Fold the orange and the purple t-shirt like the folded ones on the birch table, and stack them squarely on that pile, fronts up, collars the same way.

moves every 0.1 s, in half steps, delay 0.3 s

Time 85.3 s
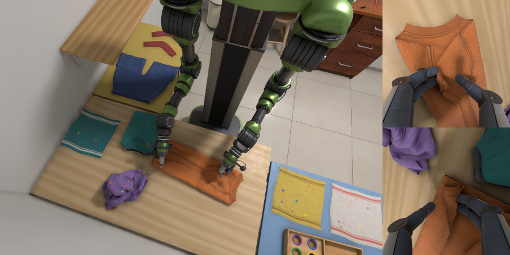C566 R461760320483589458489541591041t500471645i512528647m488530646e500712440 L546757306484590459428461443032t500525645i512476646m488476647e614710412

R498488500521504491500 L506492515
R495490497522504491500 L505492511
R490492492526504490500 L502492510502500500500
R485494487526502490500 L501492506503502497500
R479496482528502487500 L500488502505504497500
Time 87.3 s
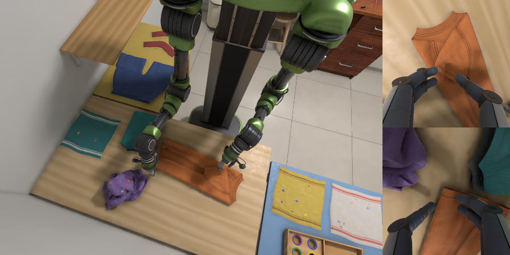C566 R454760315505599513500487599040t500471645i512528647m488528647e485715404 L545743311490597476416479450032t500525645i512476646m488476647e609712405

R510498526 L459476493503522495500
R513498530 L457476492503522493500
R514498534 L455478490503522493500
R517500537 L454480488503522493500
R517498537 L454484488503522495500
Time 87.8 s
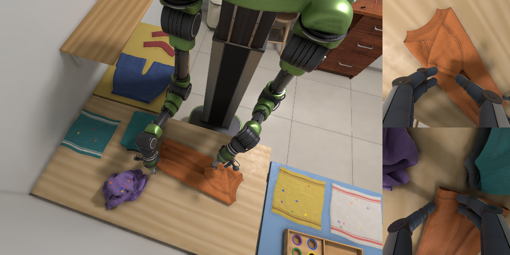C566 R455762319505599513500487599040t500471645i512528647m488528647e487715407 L538738310491598480408484464032t500525645i512476646m488476647e604715396

R517500539 L457486490503522495500
R515498538 L458490489503522495500
R515498538 L463492490503522495500
R514498536 L465496492503520495500
R515498531498498500500 L469496491501518496500
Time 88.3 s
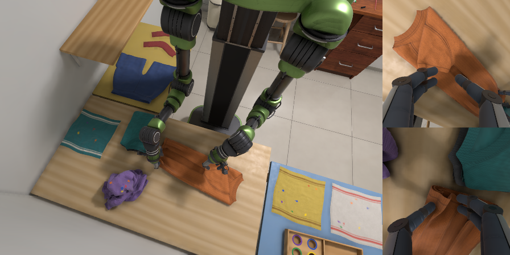C566 R458762326505599513500487599040t500471645i512528647m488528647e490716415 L529734308493598483403489479032t500525645i512476646m488476647e597716385

R515496529494494501500 L469498491501518498500
R515492527489488505500 L471498490503518497500
R515486527487484505500 L471498490503516497500
R514482525485482506500 L471498490503516497500
R516476523483482506500 L473500492503516497500
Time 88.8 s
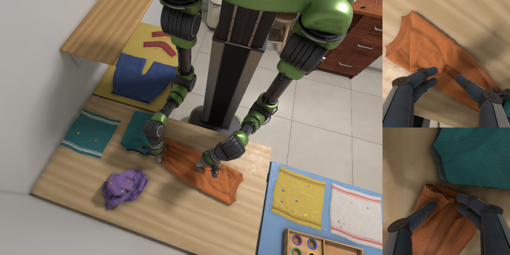C566 R461761333504599512499489599040t500471645i512528647m488528647e493716422 L521733306494599486400493493032t500525645i512476646m488476647e590715376

R516472523483482508500 L475498491503516497500
R517468521483482508500 L475500491503516497500
R517464521485484508500 L477498489501516498500
R517462519485484506500 L477498491501514498500
R517460521485484506500 L479498490501514498500
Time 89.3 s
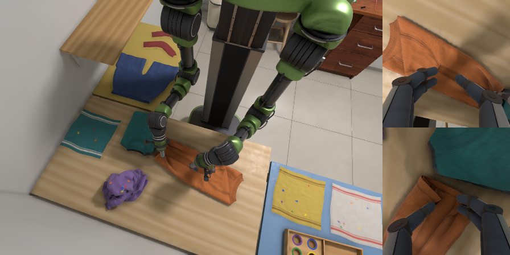C566 R464758338499600501487499599040t500471645i512528647m488528647e498714432 L515733303495599489400496505032t500525645i512476646m488476647e585714370

R517460519485484506500 L479498490501514498500
R517460519485484506500 L481500490503514497500
R511470514489488505500 L486498493501510498500
R506482509
R503492503 L498498500500502500500
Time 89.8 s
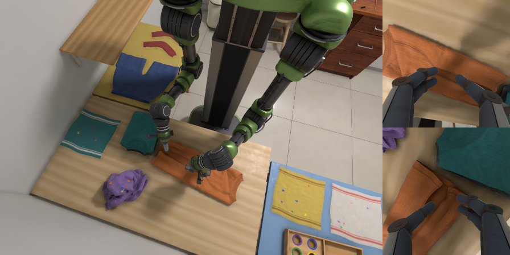C566 R467750341495599489474510596040t500471645i512528647m488528647e503712441 L510733301496600491401498516032t500525645i512476646m488476647e580712364

hold
hold
hold
Rt500501500i500499500m500499500 L491500504t500501500i500499500m500499500
R501500504502498500500t500504499i500497499m500496499 L478500509502498500500
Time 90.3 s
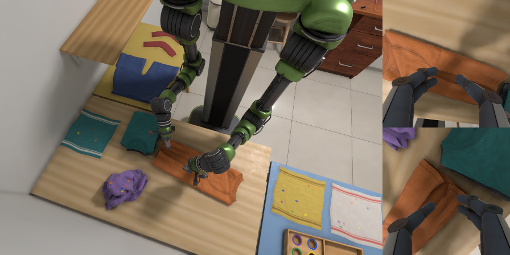C566 R469746343494598484469514594040t500471645i512528647m488528647e505711444 L508733300497600492402498521032t500525645i512476646m488476647e578711362

R501500506t500502500i500499500m500498500 L464502514
R502502508504498499500t500504499i500497499m500497499 L457502516502496500500
R504502509506498499500t500499501i500500501m500501501 L451504518502496500500
R505504511506496499500m500501500 L445504521502496500500
R505504511508496498500 L441506522502494500500
R503506512508496498500 L440510524504494499500
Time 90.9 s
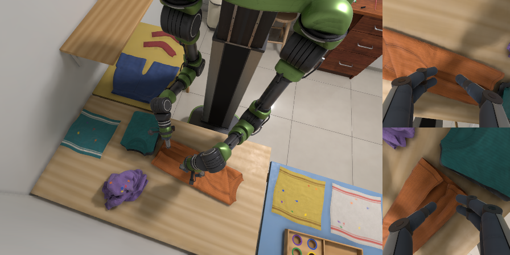C566 R469746343494599485468513594035t500473645i512526646m488526646e505711444 L503734302497600493402499519034t500526645i512475647m488475647e576710361

R503508512508496498500 L438512525504494499500
R503510512507494496500 L436516525504494499500
R505512511509494496500 L435518528504494499500
R504514509509494496500 L433520528504492499500
R504516507510496498500 L435522528
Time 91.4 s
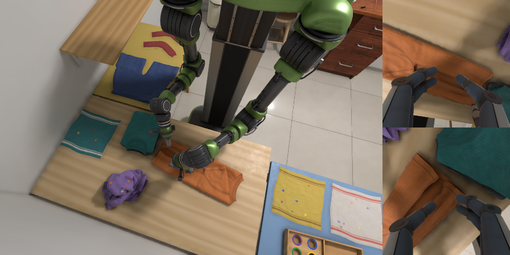C566 R469747346496599490466508594037t500472646i512526647m488527646e504711443 L490736306499600496401499515034t500526645i512475647m488475647e569708360

R502516508510496498500 L435524528502492501500
R501516506510496498500 L436526527502494501500
R501518504508496498500 L436526527504492501500
R502520501 L439528529502492500500
R502522501502498500500 L437530531502492500500
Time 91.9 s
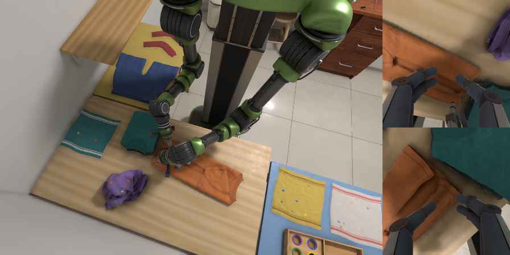C566 R470751348498600497463503593037t500472646i512526647m488527646e503712441 L476740312500600498401500511034t500526645i512475647m488475647e562706359

R502522501 L441536530500492500500
R502524501 L447538529500492502500
R502524501 L460542524500492502500
R502522501 L475542514499492502500
R502520501 L488544509
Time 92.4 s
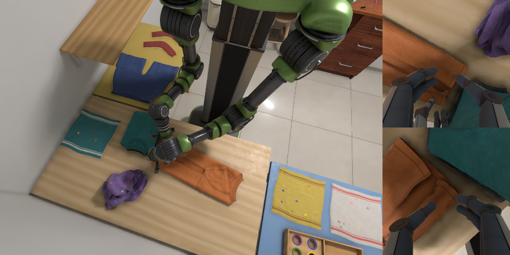C566 R470755348499600500461500592037t500472646i512526647m488527646e503712440 L462747317501600500400501505034t500526645i512475647m488475647e554702360

R502516501 L497544505
R502512501 L500540502
R502508500 L502536501
L502522501500500500500
L502510501
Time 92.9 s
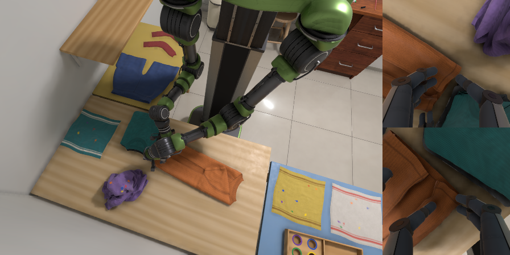C566 R470760348499600500461499592037t500472646i512526647m488527646e503712440 L456756321500600500400500500034t500526645i512475647m488475647e550700360

hold
hold
L502498500
hold
R500500502 L502500500
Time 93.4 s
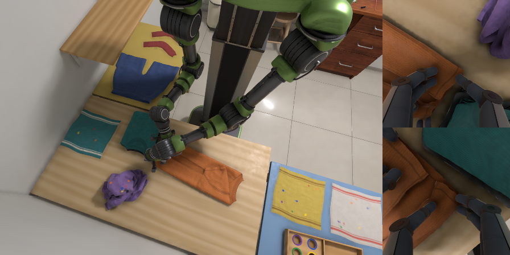C566 R470761348499600500461500592037t500472646i512526647m488527646e503712440 L456761321500600500400500500034t500526645i512475647m488475647e550700360

R500504502 L502502501
R502506501 L502506501
R502506501 L502508501
R502506501 L502508501
R502508501 L502508501
R502508501 L502508501
R502508501 L502508501
R502506500 L502506500
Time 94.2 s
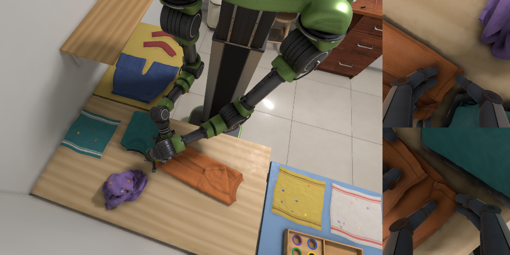C566 R470762348499600500461500592037t500472646i512526647m488527646e503712441 L456763321500600500400500500034t500526645i512475647m488475647e550700360

R502506500
R502506500i500500499 L502506501
R500506502
hold
Lt500501501
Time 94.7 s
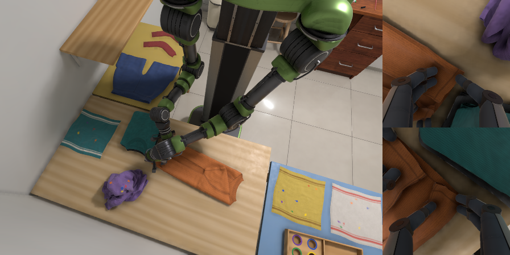C566 R470764348499600500461500592037t500472646i512526647m488527646e503712441 L456764321500600500400500500034t500526645i512475646m488475647e550700360

hold
Ri500500501
Lm500499500
hold
Rt500504500i500497501m500496501 Lt500496500i500504500m500504500
R502504501t500505500i500495500m500496500 L504506501t500495500
R502506500t500505500m500495500 Lt500495500i500505500m500505500
Rt500505500i500495500m500494500 L506506501t500495500i500505500m500505500
R502504500t500505500i500495500 L506506501t500495500m500505500
R502504500t500505500m500495500 L506506501t500495500i500505500m500505500
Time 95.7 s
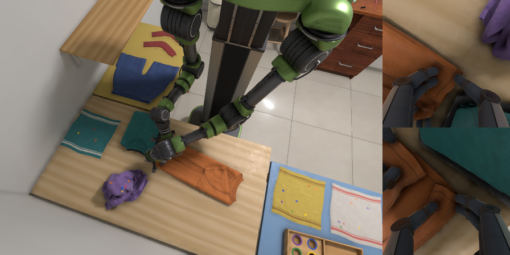C566 R470764348499600500461500592031t500475646i512524647m488524647e503712441 L456764321500600500400500500029t500523645i512477646m488477646e550700360

Rt500505500i500495500m500494500 L506506501t500495500i500505500m500505500
R504506499t500505500i500496500m500494500 L507506503t500495500i500505500m500505500
Rt500505500i500496500m500494500 L509506502t500495500i500505500m500505500
Rt500505500i500496500m500494500 Lt500495500i500505500m500505500
R502506501t500505500i500496501m500494500 Lt500495500i500505500m500505500
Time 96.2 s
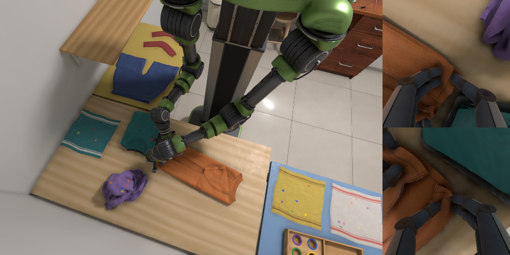C566 R470764347499600500461500592019t500481646i512518646m488517647e503712440 L457764321500600500400500500017t500516645i512483647m488483647e550700360

R502506500t500501500i500496501m500494500 L506508501t500495500i500505500m500505500
Ri500495500m500494499 L506508501t500495500i500506500m500506500
R502506501t500499500i500494500m500493500 Lt500495500i500506500m500506500
Ri500494500m500494500 Lt500495500i500506500m500506500
Ri500495500m500494499 L504508501i500507499m500507499
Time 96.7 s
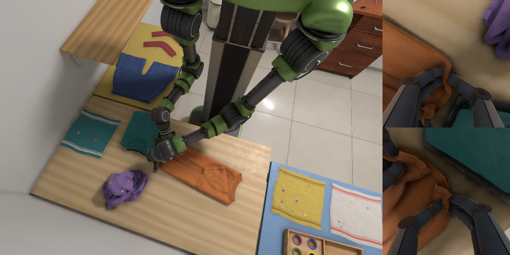C566 R470764347499600500461500592009t500485646i512513647m488509647e503712440 L457764321500600500400500500005t500510646i512488647m488488647e551701360

Ri500494500m500494499 Lt500497499i500504499m500503499
Ri500494500 L504508501t500488495i500510496m500510496
Ri500494500 Lt500480489i500517492m500516492
Rt500502500i500498499m500497499 L502506501t500475486i500521490m500520490
Rt500510496i500493496m500491496 Lt500476486
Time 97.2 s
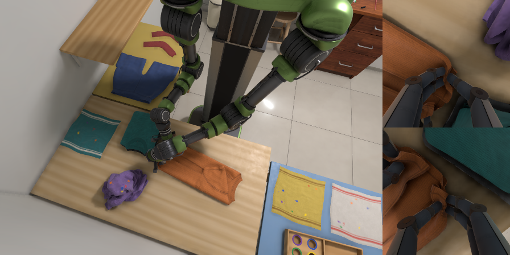C566 R470764347499600500461500592004t500484646i512507647m488504647e502712440 L458763320500600500400500500001t500509647i512490648m488491648e551701361

Rt500519492i500487493m500485492
Rt500523489i500483491m500481490
R502504501
Rm500482490
hold
R504498501 L506500501
R508488498500498502500 L510492500500500502500
R514478497499496504500 L514482497
R517470494497494507500 L517472494503500503500
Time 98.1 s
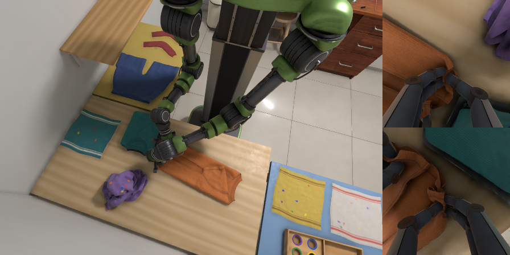C566 R470764347499600500461500592000t500486644i512503646m488502647e502712440 L458764320500600500400500500000t500507646i512491648m488492647e551701361

R519466495496494507500 L519466494
R521464493496494507500 L521466493503500503500t500479488
R523464493497494507500 L523466493
R524464490497494507500 L522466491501500504500
R526464490496494507500 L526464488
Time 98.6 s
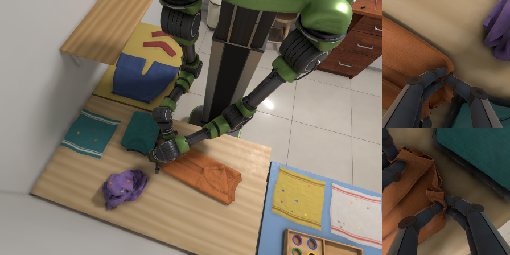C566 R473759345496600498458500591000t500487644i512502646m488502647e501712441 L460759319499600501400499500000t500505645i512493647m488493647e554702361

R528464487496494507500 L528464487501500504500
R524470490 L524470490
R515482494499496502500 L515482494
hold
R502498501
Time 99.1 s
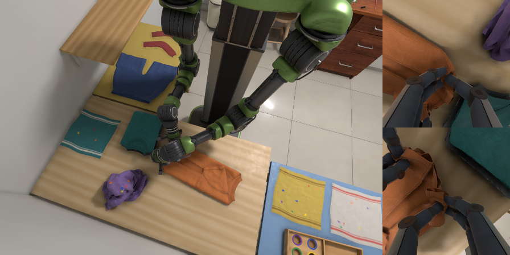C566 R478752343491599496454500589000t500487644i512502646m488502647e499712443 L465752317496600502400496500000t500505645i512493647m488493647e558704361

hold
hold
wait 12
R514484497497496505500 L513482495503500503500
R527470494494492510500 L524468488506502507500
R539460489493488512500 L535456482506502509500
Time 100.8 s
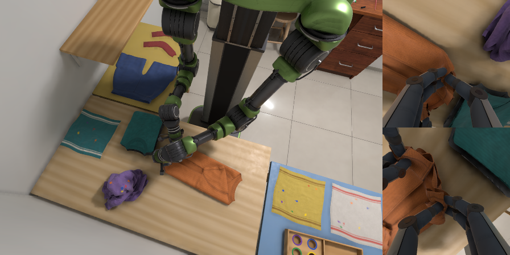C566 R479750343490599495453500588000t500487644i512502646m488502647e498712443 L466751316496600502400496500000t500505645i512493647m488493647e559705361

R544458486492486510500 L540458478506500509500
R545460483492486510500 L544458477506500507500
R547460483492486510500 L546460475506500507500
R552464484494484510500 L547462475508500506500
R553466481494484508500 L549466474508500508500
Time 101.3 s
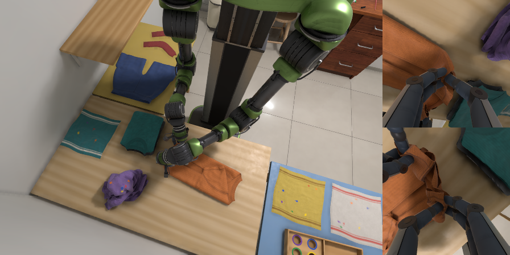C566 R485744340485598490447500585000t500487644i512502646m488502647e495712444 L472744313491599506400491500000t500505645i512493647m488493647e562706360

R555470481494482508500 L553470473508500508500
R557474481492482508500 L555474471509500510500
R559476480492480510500 L557478470509500510500
R561478480490478509500 L557478470511500512500
R560480476490476509500 L559480470511498512500
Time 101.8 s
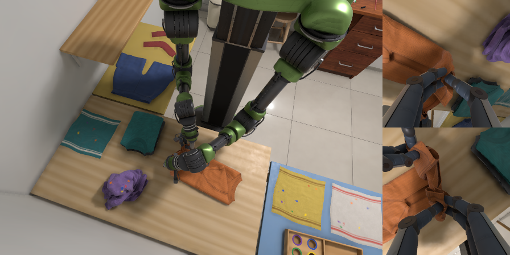C566 R495737336480596483437500578000t500487644i512502646m488502647e489713440 L482737308485598511401485499000t500505645i512493647m488493647e568708358

R562482475490474509500 L561482469513498511500
R562486473490474509500 L563486471513498511500
R564488473490474509500 L565488470513500511500
R564490473490476509500 L565490470511500512500
R564492473490476509500 L565492470511498512500
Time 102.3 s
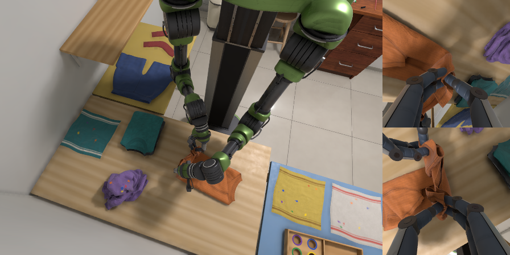C566 R508733331476593473425500566000t500487644i512502646m488502647e486714435 L494733301476595519403477497000t500505645i512493647m488493647e574709357

R562500475491478506500 L563498471511498512500
R560506476491478506500 L561506471513500511500
R560512474493480506500 L559514472513500511500
R558518474493480506500 L559520472513500511500
R558522474495482505500 L559524472513500511500
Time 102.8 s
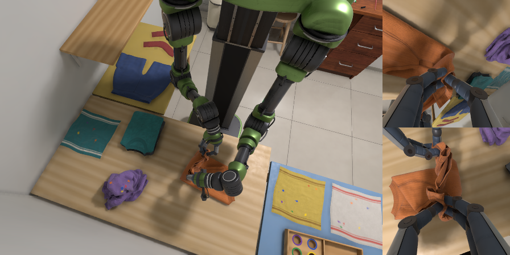C566 R521731324476589462415500552000t500487644i512502646m488502647e486715427 L507731295468591526405468494000t500505645i512493647m488493647e580710355

R556528477495482505500 L559528472513500511500i500518491
R556528475495482503500 L558528474513500511500
R554530477495482503500 L556530475513500511500
R552530478495482503500 L552530478511500510500
R548530478495484505500 L550532478510500508500
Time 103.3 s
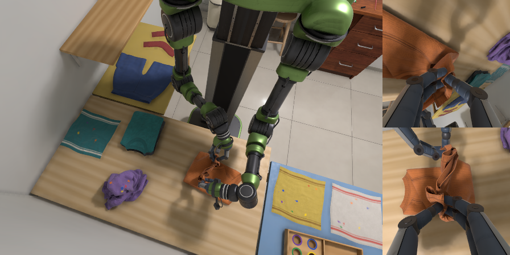C566 R533736318478587455408497540000t500487644i512502646m488502647e488716421 L519736289460585535408461490000t500505645i512493647m488493647e585709352

R546532479497486505500 L546532479508500506500
R544532479497488503500 L544532479508500506500
R543534482499490502500 L543534480508500506500
R541534482499490502500 L541536482508500506500
R538534485499490502500 L539536483505500505500
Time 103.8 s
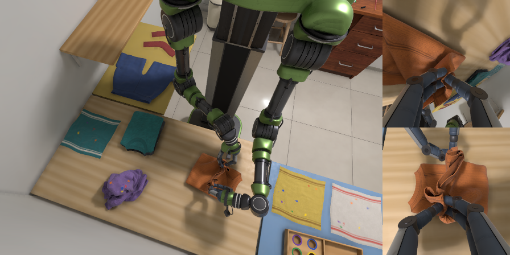C566 R544743313480585450404495529000t500487644i512502646m488502647e492716416 L530743284454579542411455487000t500505645i512493647m488493647e588708348

R536534486499490502500 L537536483505500505500
R534536486499492502500 L536536486505500505500
R532536486499492502500 L534534486505500505500
R530534487499492502500 L530534487505500505500
R526530490499492502500 L526530488505500503500
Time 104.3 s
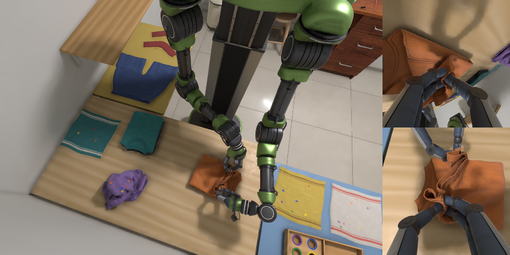C566 R553750309482584448403493522000t500487644i512502646m488502647e495715411 L539750279451574546414452485000t500505645i512493647m488493647e591706342

R519520494 L517520492
hold
L502502501
hold
hold
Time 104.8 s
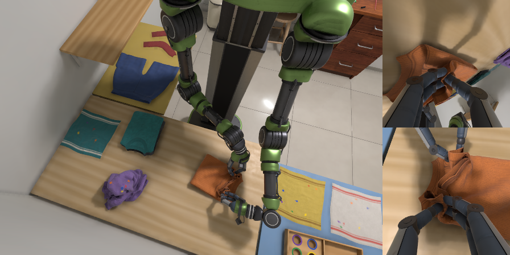C566 R558757306483583447402491517000t500487644i512502646m488502647e498715408 L544757276449571548415450483000t500505645i512493647m488493647e593702336

hold
hold
L499498502
R497498503
L497498503
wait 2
L499498502500500502500
hold
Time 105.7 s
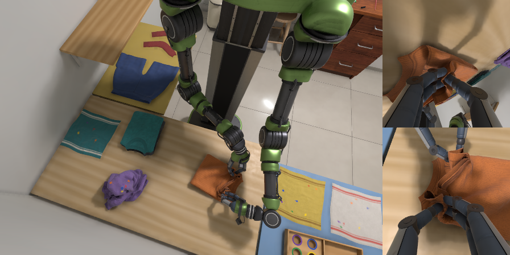C566 R558757306483583447402491517000t500487644i512502646m488501647e498715408 L545757277449571548415450483000t500505645i512493647m488493647e593702336

hold
hold
hold
hold
hold
hold
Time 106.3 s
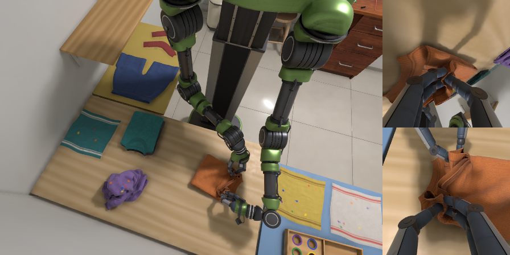C566 R558757306483583447402491517000t500487644i512502646m488501647e498715408 L544757277448570549415450483000t500505645i512493647m488493647e593702336

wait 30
R500500502 L502498500
L506500499
R501502504 L510500498
R499504504 L514502497
R499504506 L513502495
R499504504 L513502495
R501502504 L511500495
R501502504 L510500498
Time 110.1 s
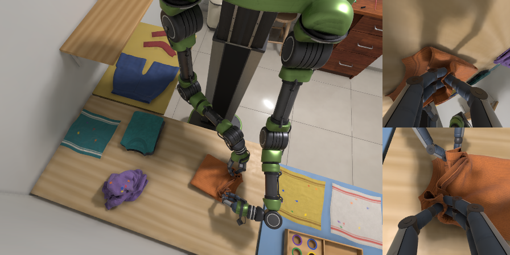C566 R558758306483583447402491517000t500487644i512502646m488501647e498715408 L546758276448570548415450483000t500505645i512493647m488493646e594702335

hold
L502500501
hold
hold
hold
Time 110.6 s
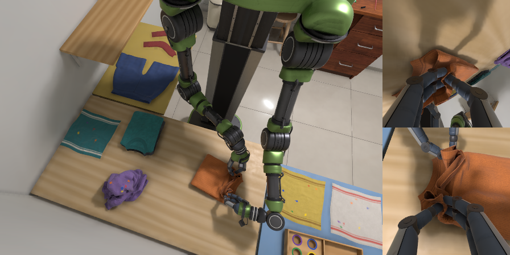C566 R559758307483583447402491517000t500487644i512502646m488501647e498715408 L548758275448570549415450483000t500505645i512493647m488493646e595701333

Rt500518491i500487493m500484491 Lt500481489i500517491m500516492
Rt500508496i500499497m500497496 Lt500494495i500505496m500505496
Rt500492500i500517501m500516500 Lt500514500i500488499m500488500
Rt500483501i500524501m500525500 Lt500521501i500483500m500482500
Rt500480502i500522501m500525500 Lt500526502i500478501m500477501
Rt500487501i500516500m500517500 Lt500517501m500485501
Rt500495500i500508500m500508500 Lt500507500i500492500
Lm500498500
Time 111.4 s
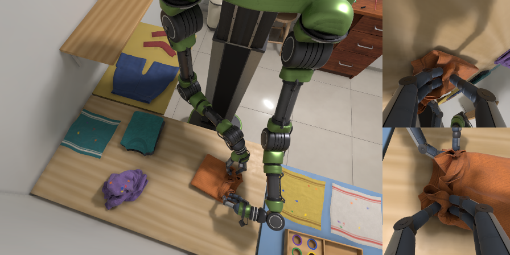C566 R559758307483583447402491517023t500477645i512518646m488517646e498715408 L548758275448570549415450483020t500519645i512482646m488482646e595700333

Rt500501500
hold
Ri500499500m500499500
Rt500504500i500496500m500496500
Rt500505499 L499498502500500498500
L499496502495500495500
Rt500502500i500498500m500498500 L499496502492502494500
L499494502490502492500
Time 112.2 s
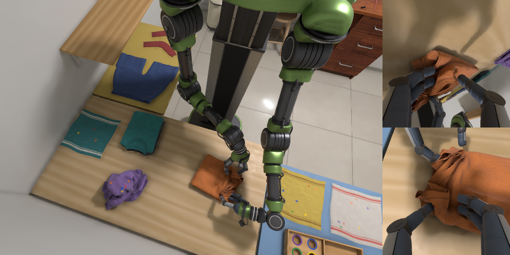C566 R559758307483583447402491517040t500471645i512528646m488528646e498715408 L548758275448570549415450483043t500530645i512471647m488471647e595700333

L499494502490504492500
L499494502488502493500
L497494505488504493500
Rt500499500 L499496504488502493500
L499494502489504490500
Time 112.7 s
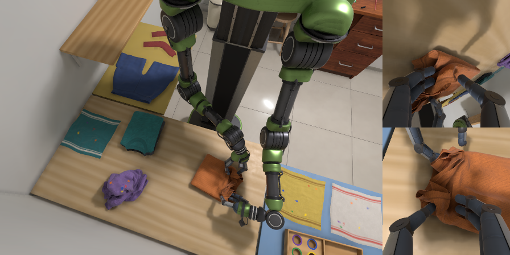C566 R559758307483583447402491517033t500474645i512525646m488524646e498715408 L549758275452575545413453486043t500530645i512471647m488471647e594702335

L499496502490502492500
L499494502490504492500
L499496502490502492500
L499494502490502492500
hold
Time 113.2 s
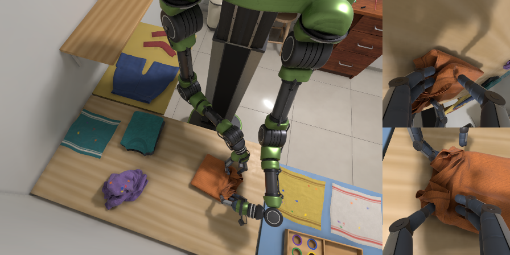C566 R559758307483583447402491517033t500474645i512524646m488524646e498715408 L548757275458581540410457492043t500530645i512471647m488471647e593704339

hold
hold
hold
R498500500500504498500 L504486499
R498500500499508494500 L509472496
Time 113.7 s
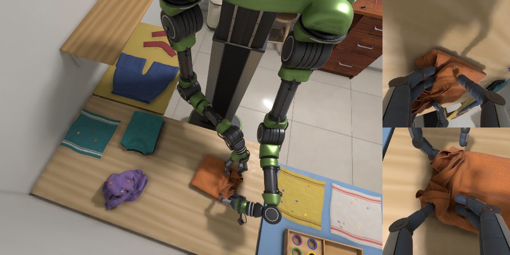C566 R559758307483583447402491517034t500473645i512524646m488524646e498715408 L548757275462585536408461495043t500530645i512471647m488471647e593705341

R500498498498512492500 L515462492
R500498500498514490500 L519460494
R501498498498514490500 L521460493
R502500500498512492500 L523462493
R503498497499508494500 L524466490498500499500
R507498496499506496500 L528470489
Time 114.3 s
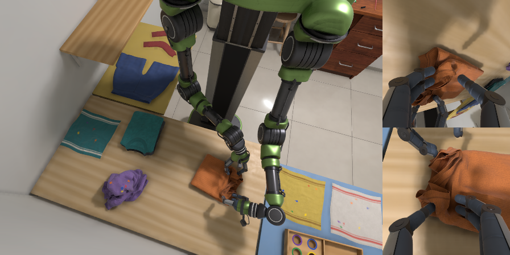C566 R559758306483583447403495523034t500473645i512524646m488524646e498715408 L551752273462585536408461495043t500530645i512471647m488471647e594705341

R513498495 L532472488495498497500
R519500494 L539472489495496497500
R522500491 L542472488495496495500
R528500489 L546474487497496495500
R532498486 L550474484497496497500
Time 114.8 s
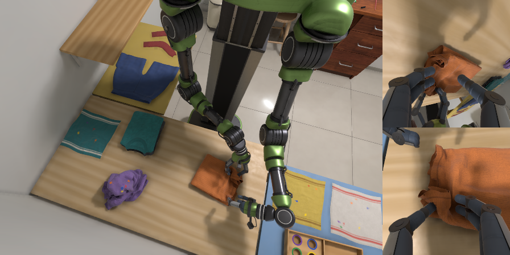C566 R560758305483584448404499529034t500473645i512524646m488524646e499715407 L556745271462586534408461495043t500530645i512471647m488471647e595704339

R536500486 L552476484495496497500
R538500485 L552476486495496497500
R538500485 L550478486495496495500
R536500486 L548478487495496495500
R534500486 L544480488495496495500
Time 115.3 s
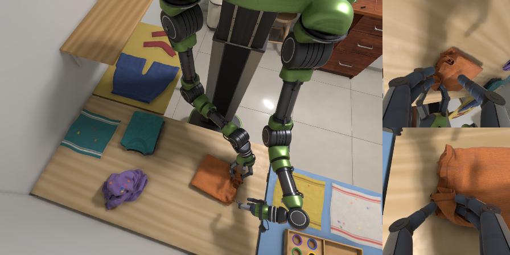C566 R566759302483584448404499530034t500473645i512524646m488524646e503714403 L567740268463588531407464494043t500530645i512471647m488471647e599703338

R530500489t500496500i500505500m500505500 L540480489495496497500
R527500492 L535482492495496497500
R519498494 L527484494495496497500
R512498497 L520484497495496495500
R500492502500502498500 L512486497
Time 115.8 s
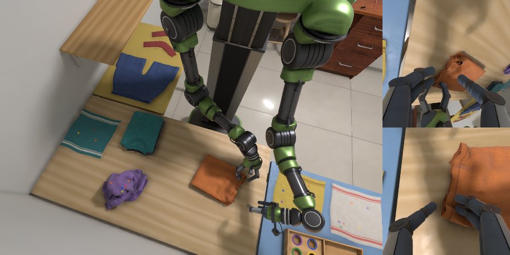C566 R574759299483584448404499529035t500473645i512525646m488525646e508712398 L577736264465590526406466492043t500530645i512471647m488471647e602702336

R492484508501504498500 L508486500497498497500
R479474515502506500500 L504488499497500497500
R472464519502508500500 L504488501497500497500
R464458523502508500500 L502488501497500497500
R460454524502508500500 L500490502497500497500
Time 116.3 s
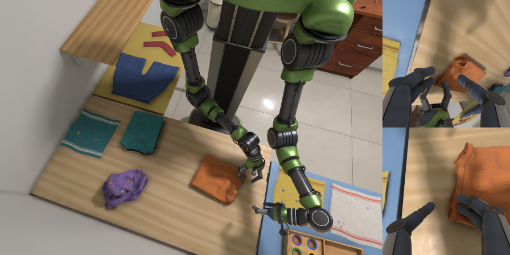C566 R576758298483584448405500530042t500470645i512529646m488529646e510711396 L582733263467592523406468491043t500530645i512471647m488471647e604702336

R460454524502508500500 L500492502497500497500
R460458522504510499500 L499494502497500497500
R463464517507512496500 L497496503495500497500
R464468513513514493500 L495498503495500497500
R465472508517514492500 L493498506495500495500
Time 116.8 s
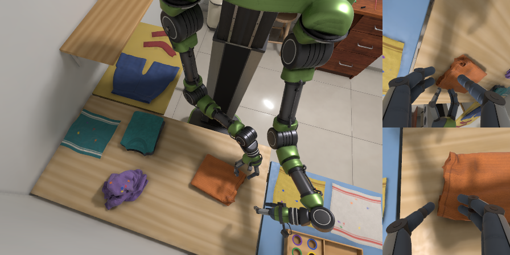C566 R569750303481585450406500535042t500470645i512529646m488529646e506713400 L582731262469593521405470491043t500530645i512471647m488471647e604702336

R464472506517514492500 L491498506495502495500
R466472504516514490500 L487498507495502495500
R466474502516516490500 L486498509493502496500
R466476502516514490500 L482498510
R463476500517514492500 L482498512495500495500
